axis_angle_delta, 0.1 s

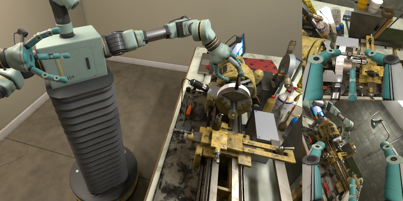R 348 -55 631, 25 97 -7, 88 -19 44, 142, tips 0 -82 147, 71 41 147, -71 41 147. L 497 593 458, 54 48 -70, 84 -26 47, 68, tips 0 42 147, 36 -21 146, -37 -21 146. Camera 997 -73 930, -69 35 -64, 46 89 -1

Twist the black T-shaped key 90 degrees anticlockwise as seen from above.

right position: 0.0 0.0 0.0; rotation: 0.75 -0.63 0.21 0.1
left position: 1.0 0.9 1.2; rotation: -0.93 -0.17 0.31 11.4; gripper: 6.8; thumb: 0.0 0.0 0.0; index: 0.0 0.0 0.0; middle: 0.0 0.0 0.0
